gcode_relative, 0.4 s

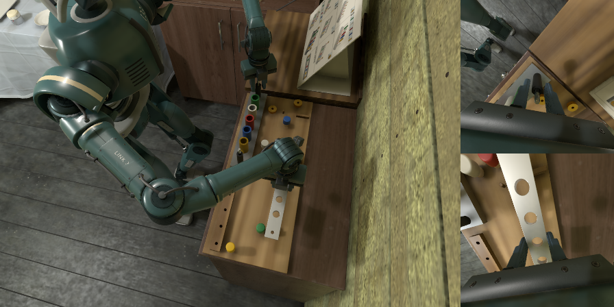R 552 -185 73, 2 4 -100, 100 -4 2, 38. L 408 171 81, 0 0 -100, 87 50 0, 29. Base. Camera 543 -554 917, -18 46 -87, 97 24 -7

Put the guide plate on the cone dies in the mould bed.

T1 G91 G1 X-48.1 Y68.8 Z46.2 A-0.9 B0.2 C0.7 S0.1
T2 G91 G1 X1.0 Y1.7 Z55.7 A0.0 B0.0 C0.0 S42.0
